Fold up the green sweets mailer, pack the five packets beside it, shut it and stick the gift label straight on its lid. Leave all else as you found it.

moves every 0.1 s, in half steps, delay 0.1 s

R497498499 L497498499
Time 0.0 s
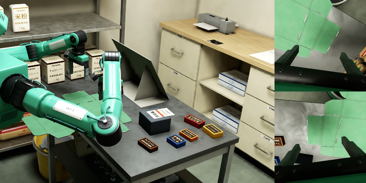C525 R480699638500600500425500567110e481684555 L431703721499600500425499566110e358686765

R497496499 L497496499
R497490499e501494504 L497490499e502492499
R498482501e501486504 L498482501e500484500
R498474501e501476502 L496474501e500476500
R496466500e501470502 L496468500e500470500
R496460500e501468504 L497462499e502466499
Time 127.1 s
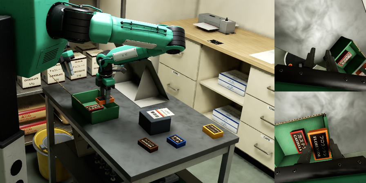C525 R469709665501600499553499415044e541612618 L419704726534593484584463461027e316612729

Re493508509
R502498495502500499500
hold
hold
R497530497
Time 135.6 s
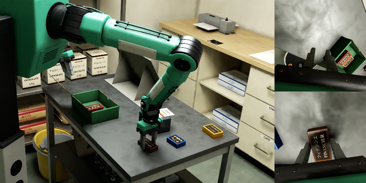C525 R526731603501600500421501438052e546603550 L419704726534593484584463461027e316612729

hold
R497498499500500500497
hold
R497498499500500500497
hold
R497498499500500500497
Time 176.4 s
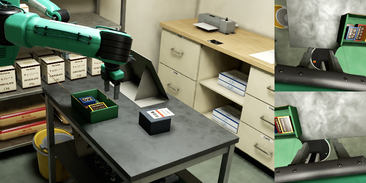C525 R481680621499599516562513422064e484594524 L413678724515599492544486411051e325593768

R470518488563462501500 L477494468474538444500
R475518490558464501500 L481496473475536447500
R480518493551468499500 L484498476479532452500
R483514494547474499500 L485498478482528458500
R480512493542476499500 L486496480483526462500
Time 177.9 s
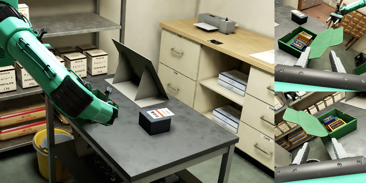C525 R460695616465533587593515532060e458624495 L400676701566532432432485428051e286610759

R455534505538480438500 L487504449538522438500
R456534504538478438500 L486506447538522438500
R456532504539478440500 L484504448539522440500
R458528503535480446500e456558504 L484504453534522444500
R475518501521488466500e467538502 L491502471521514466500e496530489
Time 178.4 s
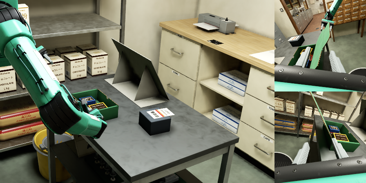C525 R449704617463523590577453544060e449638495 L396678688566519427429547448051e284620756

R489506500 L496500489
hold
hold
hold
hold
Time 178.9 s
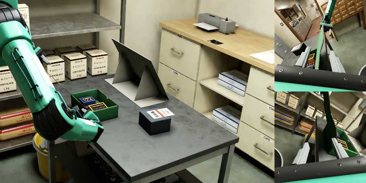C525 R446706617461520590566438543060e445643495 L395678684564516425434562457051e283623754

L497500499
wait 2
R495494498500500500490 L496504500500500500509
R476466488503500497500e480486476 L477528502504498499500e482512486
R455436479504500494500e463474454 L456556504507496497500e463522471
R445422480503500492500e460468451 L446570506509496496500e455532462
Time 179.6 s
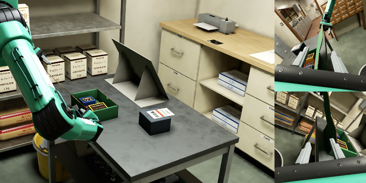C525 R444704617461520590566438542050e444641493 L394680685564517425434562457060e282624753

R450422493504500494500e469476465 L457570510509496495500e457544455
R467426526506498498500e486500492 L487570522e474560454
R481434557507494502500 L517570532e496574456
R487452572506494504500 L537568539e513582456
R484470569 L539564539501500502500e517582455
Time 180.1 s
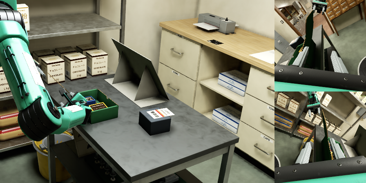C525 R434685620460518590563434541050e439638488 L387699689567519428437566459060e274637742

R475488563503498501500 L523540526e512552470
R469500559 Le504520488
R469508557 L497498499
R470510556
R471510558
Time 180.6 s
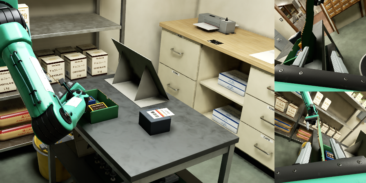C525 R428682637458515589563434541050e444649499 L393708695567519428437566459060e276648736

R472508556
R481504535
hold
hold
hold
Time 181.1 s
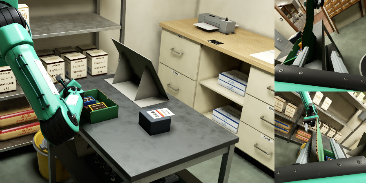C525 R423684648458515589563434541050e447656509 L393708695567519428437566459060e276648736

hold
hold
R500500500
hold
hold
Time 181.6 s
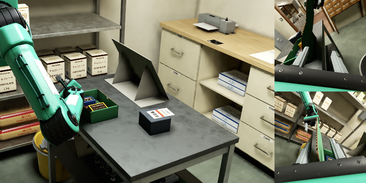C525 R423684648458516589563434541050e447656509 L393707695567519428437566459060e276648736

hold
R499498498500500500460
R499498498500500500460
R499498498500500500460 L499500498
R499500498500500500471
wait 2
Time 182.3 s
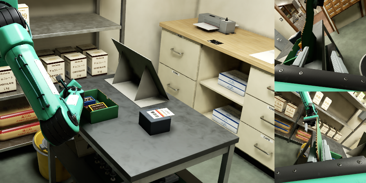C525 R423684648458516589563434541004e447656509 L393708695567519428437566459060e276648736

R499498498
hold
hold
L518498469e506524483
L537496445e516540475
L549482455
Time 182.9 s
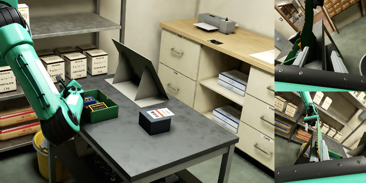C525 R423684648458516589563435542002e447655509 L394708693567519428437566459060e277650734

L550468485
L551460499
L552462497
L550468479
L545478457
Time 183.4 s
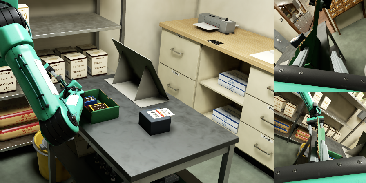C525 R424684648459515590564434540002e446656508 L407701688567520428437566459059e284654735

L542488443
R496496501502500499500 L538494442
L523496461
L508498482
hold
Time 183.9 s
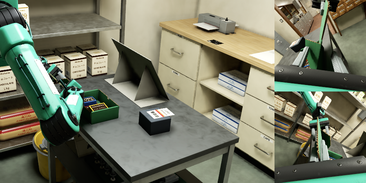C525 R424684648459516590563434541002e447655508 L418698677567519428437566459059e293660735

hold
L497500499500500500460
L497500499500500500460
L497500497500500500460
L497500497500500500472
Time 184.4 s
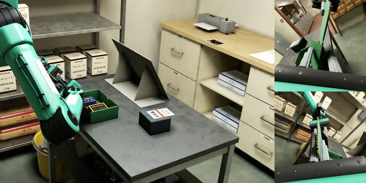C525 R423684648459516590563434541002e447655508 L418698677567519428437566459028e293660735

hold
hold
hold
hold
R501496502502502499540
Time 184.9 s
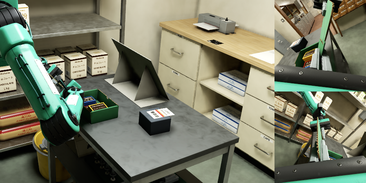C525 R423685648458516589563435542002e447655509 L418698676568518429437565457006e293660734

R501496502502502499540
R500498500502500499540
R499500498502500499530
hold
R497498499
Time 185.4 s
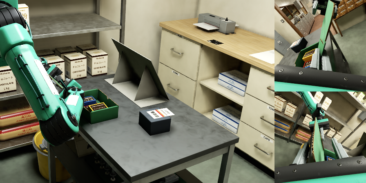C525 R423684648458515590563434541060e446656509 L418698676567518428438566458006e293661734

R507494480
R522490446
R534486421
R537486413e483442434
R528504416500502500500e481448441
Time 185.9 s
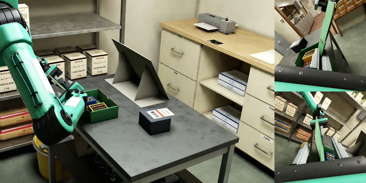C525 R428682637459516590563434541060e443651500 L418698676567518428438566458006e293661734

R515536423497504499500e469466452
R506564438495504498500 L498500501
R507576457495504498500
R515578483
R531576514499502498500
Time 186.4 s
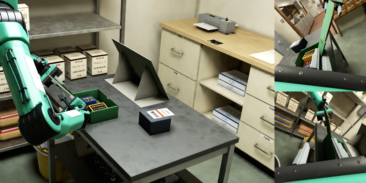C525 R432695621461519590564434541060e436644490 L418698676567518428438566458006e293660734

R542556535
R543526544
R537494546
R531470548
R518462553
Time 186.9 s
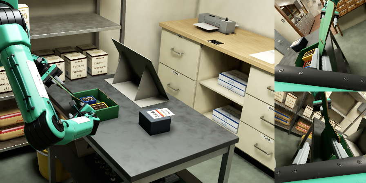C525 R443703630462519591563434540059e437654499 L418698677568518429438566457006e293660734

R497470559
R478480564e528516540
R466488567e524520544
R467492553e516518537
R480494527e506512521
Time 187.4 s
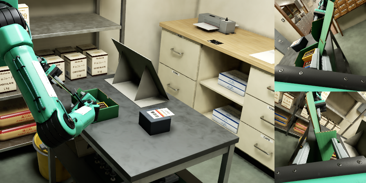C525 R440698646462519591563434540060e444658508 L418698677568518429438566457006e293660734

hold
R497498497 L498498494503502501500
hold
L499500498
R498500501500498500460
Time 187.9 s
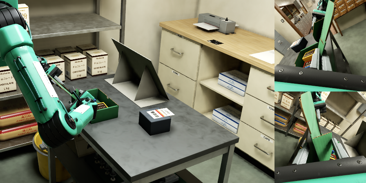C525 R439698647462519591563434540060e444659511 L418698676568519429438566458006e293660734

R497500499500498500460
R497500499500500500460
R497500497500500500474
hold
hold
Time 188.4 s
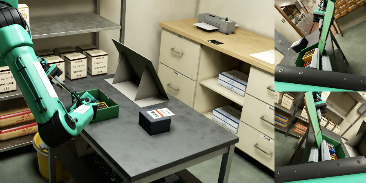C525 R439698647462519590563434540006e444659511 L418698677568518429438566457006e293661734

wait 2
L495502498503504503539
hold
R500496500499500498500
L499498498
L495498504
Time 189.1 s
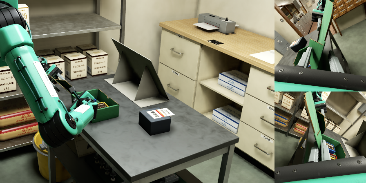C525 R439698647462520590563434541006e445659511 L418698677567519428437565458045e293660734

L480498525502500499500
L466498550
L457498562e466468511
L458496557497504497500e471474509
L460484530486516491500
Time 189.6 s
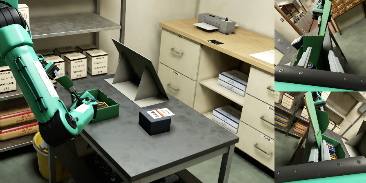C525 R439698648462520590563434541006e445659511 L411698687567519428437566459045e288656736

L461470504471530481500
R499498498 L464458484460540475500
L466454474457544472500
L473454468459544473500
L479460463468536478500
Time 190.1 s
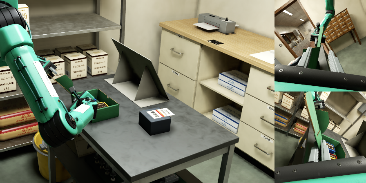C525 R439698647462520590563434541006e445659511 L402689686544485411437566458045e290660732

L496470452480522488500
L510476443
L515480439499502498500
L515482445e512510491
L509490467
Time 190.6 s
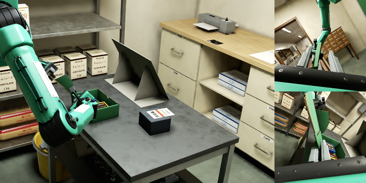C525 R439698647462520590563434541006e445659511 L403683673530472409437566459045e297668728

hold
hold
hold
L497498499500500500460
L497498499500500500460
L499498498500500500460
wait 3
